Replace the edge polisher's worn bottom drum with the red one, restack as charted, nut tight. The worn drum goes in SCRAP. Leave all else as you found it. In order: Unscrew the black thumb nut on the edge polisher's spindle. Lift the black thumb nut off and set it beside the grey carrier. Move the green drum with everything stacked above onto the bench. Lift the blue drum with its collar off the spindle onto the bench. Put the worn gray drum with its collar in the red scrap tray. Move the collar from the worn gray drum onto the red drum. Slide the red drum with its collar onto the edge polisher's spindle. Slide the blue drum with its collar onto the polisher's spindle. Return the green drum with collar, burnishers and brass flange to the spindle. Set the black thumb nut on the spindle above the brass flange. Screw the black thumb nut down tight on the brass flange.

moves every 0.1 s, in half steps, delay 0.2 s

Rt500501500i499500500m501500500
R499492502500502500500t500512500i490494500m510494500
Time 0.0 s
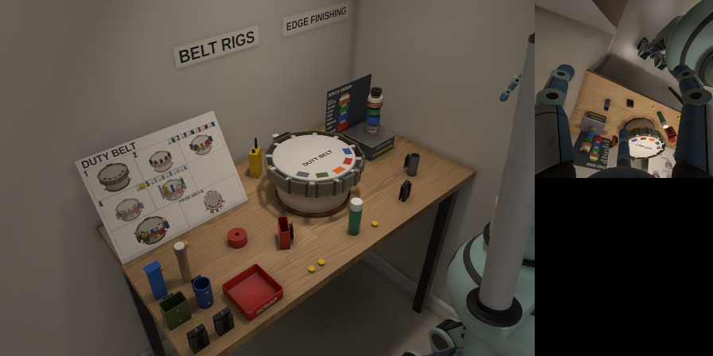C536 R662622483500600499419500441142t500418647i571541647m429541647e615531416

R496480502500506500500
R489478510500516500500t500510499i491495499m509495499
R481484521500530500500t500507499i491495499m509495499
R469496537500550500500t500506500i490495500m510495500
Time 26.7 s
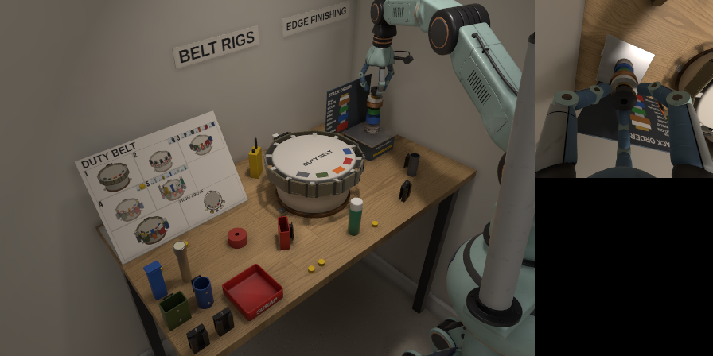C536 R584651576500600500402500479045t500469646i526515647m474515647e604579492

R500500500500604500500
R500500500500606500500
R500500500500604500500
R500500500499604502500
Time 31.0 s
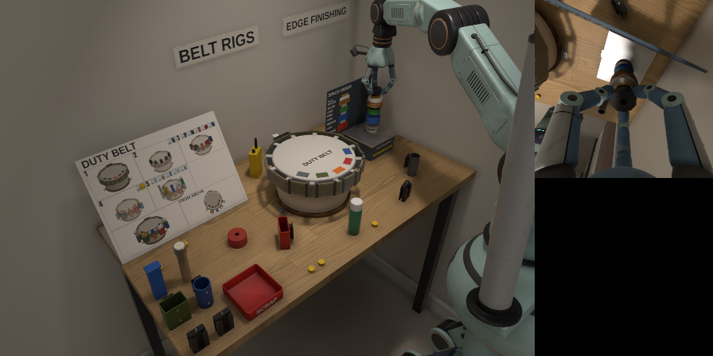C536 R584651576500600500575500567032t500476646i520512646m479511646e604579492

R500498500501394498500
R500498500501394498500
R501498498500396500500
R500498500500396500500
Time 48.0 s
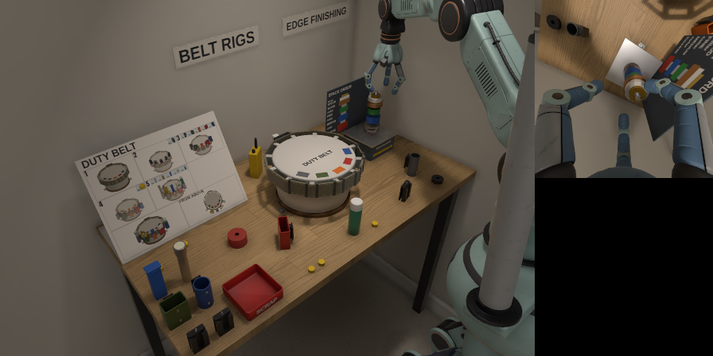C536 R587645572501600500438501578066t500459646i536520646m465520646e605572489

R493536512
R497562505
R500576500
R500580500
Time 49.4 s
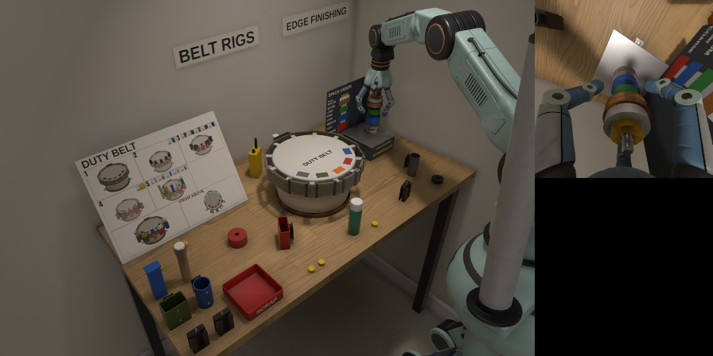C536 R585669576500600500438500578065t500460646i535520646m465520646e603583494

Rt500504500i496498500m504498500
Rt500504500i496498500m504498500
Rt500504500i496498500m504498500
Rt500504500i496498500m504498500
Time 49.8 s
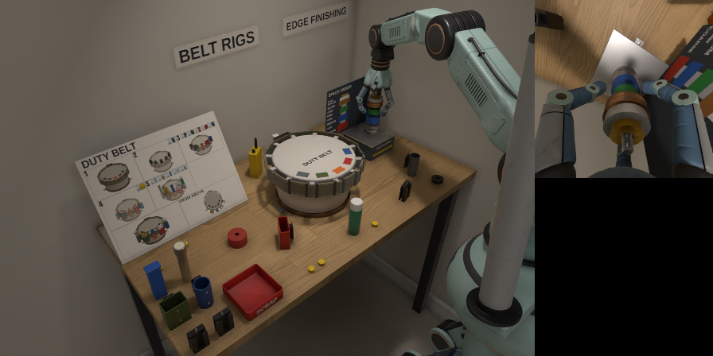C536 R585669576500600500438500578055t500465646i531518646m469518646e603583494

Rt500504500i496498500m504498500
Rt500504500i496498500m504498500
Rt500504500i496498500m504498500
Rt500504500i496498500m504497500
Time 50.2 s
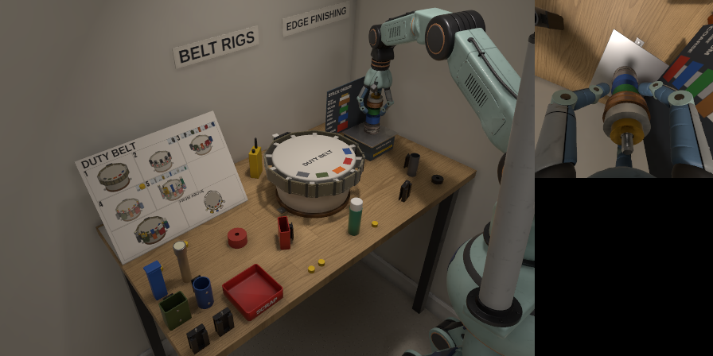C536 R585669576500600500438500578045t500470646i526515646m474515646e603583494

Rt500504501i501500500m499500500
R500500500t500504501m499500500
Rt500504501
Rt500502499i495498499m505497499
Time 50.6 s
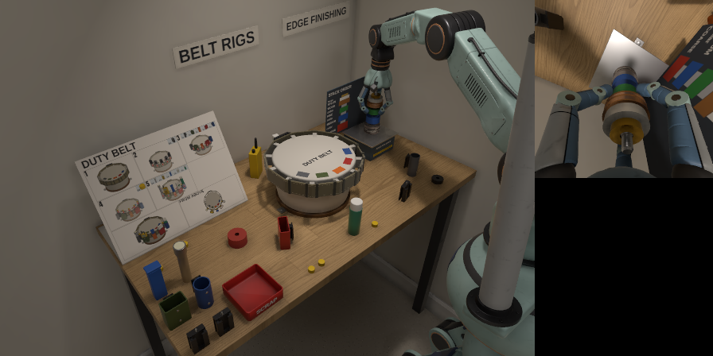C536 R585669576500600500438500578040t500475647i526515647m474515647e603583494

Rt500506497i489494497m512493496
Rt500511494i483490493m517490492
Rt500512494i483490492m517491492
Ri484491493
Rt500511495
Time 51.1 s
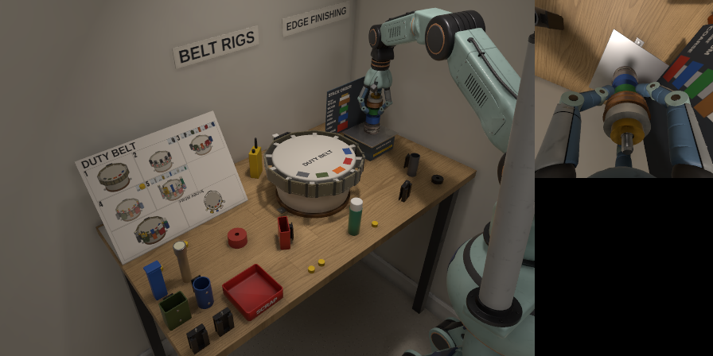C536 R585669576500600500438500578036t500477646i524513646m476513646e603583494

hold
hold
R500490500
R500478500
R500464500
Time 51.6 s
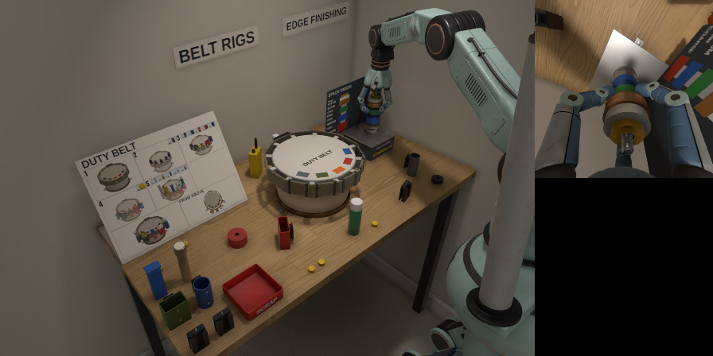C536 R585668576500600500438500578036t500477646i524513646m476513646e603582494

R500452500
R499436502
R500428500
R500426500
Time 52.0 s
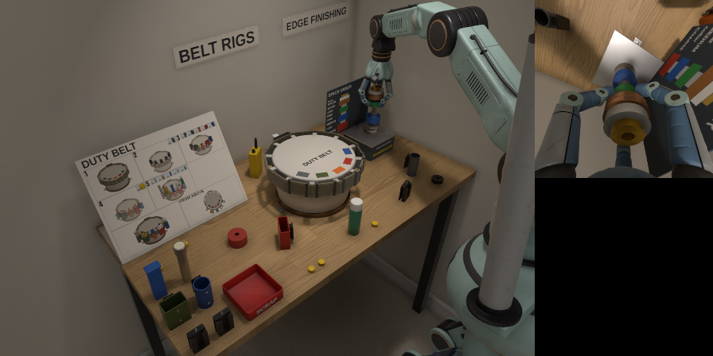C536 R585658576500600500438500578036t500477646i524512646m476513646e604579493

R499432497
R501448494
R502464489
R503480479
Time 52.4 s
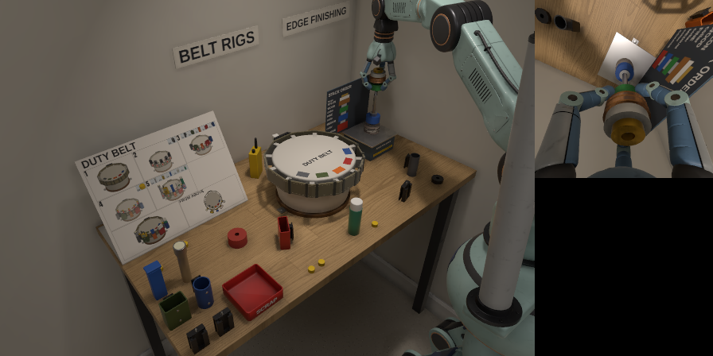C536 R585644575500600501438500578036t500477646i524512646m476513646e604576491

R504496470
R504512461
R505526452
R508538440
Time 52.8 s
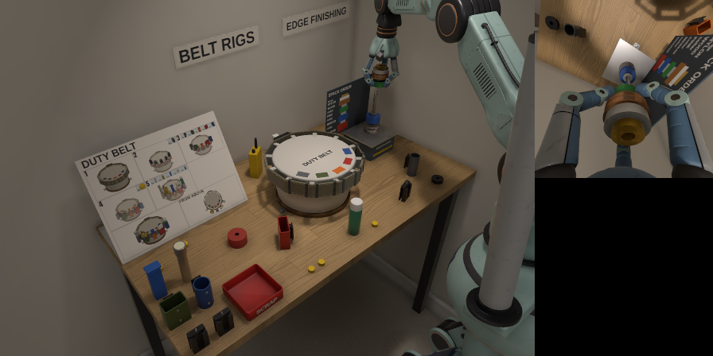C536 R586643569500600500438500578036t500477646i524512646m476513646e605568485

R509546429
R509554424t500510496i483492493m516490493
R509562424
R508572431
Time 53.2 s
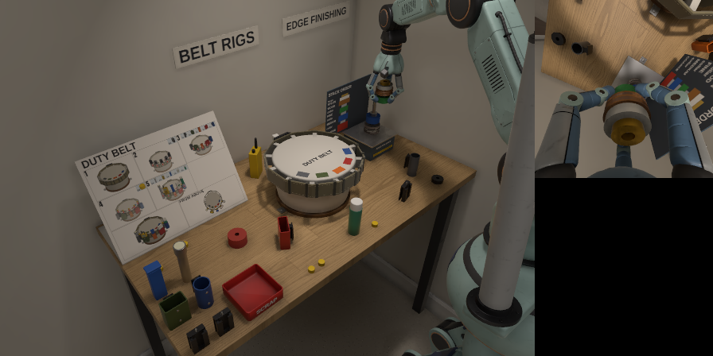C536 R587653554500600501438500578036t500477646i524513646m476513646e606557476

R508578440
R506584450
R505590459
R504594470
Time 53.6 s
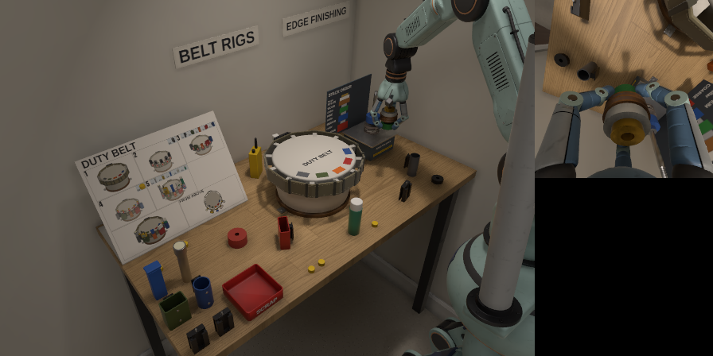C536 R589673539500600500437500578036t500477646i524513646m476512646e605555474

R502598480
R502590492i484490492m517492493
R502582497
R501568498
